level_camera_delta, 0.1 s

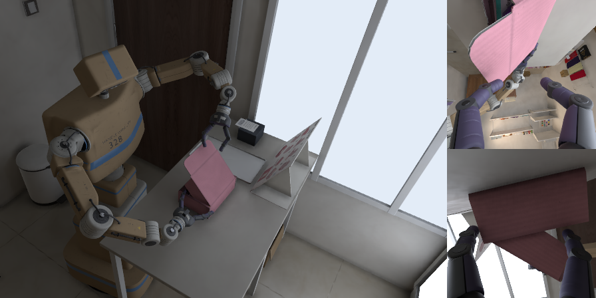R 9 1223 1009, 46 19 87, -83 -25 49, 126, tips 0 -75 146, 0 74 147. L 59 1032 1169, -20 69 -70, 93 -9 -36, 58, tips 0 38 146, 0 -37 147. Base. Camera 1297, 7 66 74, 100 -10 0

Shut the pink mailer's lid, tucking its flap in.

R508503516500501500500t500500500 L488510475500512499499t500500500i500499500 B500500500
